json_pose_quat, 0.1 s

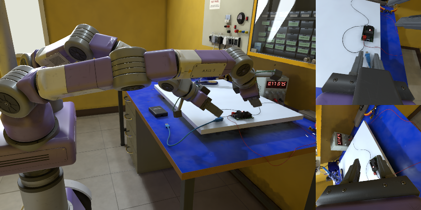R 764 -245 161, 69 35 -63, -26 -69 -67, 47. L 651 -182 98, 80 -4 -60, -5 -100 0, 29. Camera 198 -883 419, 29 89 -35, 95 -31 0
{"right": {"position": [0.764, -0.245, 0.161], "rotation": [0.295, -0.866, 0.256, -0.312], "gripper": 0.047}, "left": {"position": [0.651, -0.182, 0.098], "rotation": [0.011, 0.894, -0.022, 0.448], "gripper": 0.029}}

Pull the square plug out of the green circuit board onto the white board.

{"right": {"position": [0.754, -0.260, 0.167], "gripper": 0.050}, "left": {"position": [0.633, -0.173, 0.140], "rotation": [0.009, 0.895, -0.022, 0.445], "gripper": 0.053}}
